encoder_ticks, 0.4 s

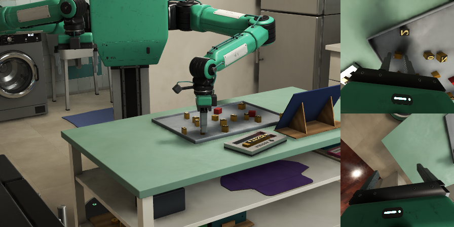R joints 96 43 -83 103 -83 99 -119, 574 -199 1100, 0 0 -100, 0 100 0, 110. L joints 85 39 -99 90 86 -78 135, 634 218 890, -1 0 -100, -99 11 1, 34. Torso joints 654. Base. Camera 2295 -88 1450, -95 11 -29, 12 99 -2
3138,2537,1101,3222,1098,3179,694,110,3014,2495,919,3074,3024,1162,3586,34,654,0,0,2048

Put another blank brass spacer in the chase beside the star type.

3138,2537,1101,3222,1098,3179,694,110,3013,2499,920,3079,3022,1167,3586,0,654,0,0,2048
